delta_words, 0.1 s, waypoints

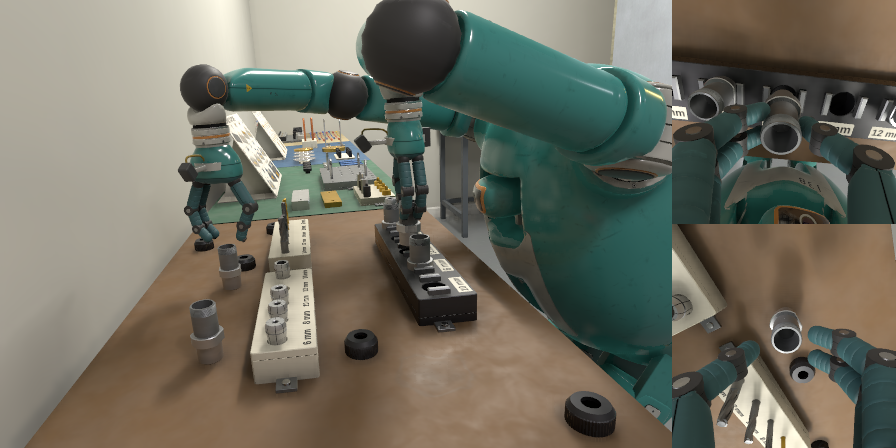R -204 213 755, 0 100 1, -95 0 30, 41, tips 0 -30 145, 12 28 146, -12 29 146. L 107 198 767, 1 100 -1, -14 1 99, 22, tips 0 20 145, 12 -19 146, -12 -21 147. Base. Camera 1175, -2 27 96, 100 7 0

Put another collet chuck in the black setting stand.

R right 0 tipaway 0t500499500i500500500m500500500 L up 1 near 1 tipaway 0 close 14t500486495i500510496m500513496 B500500500
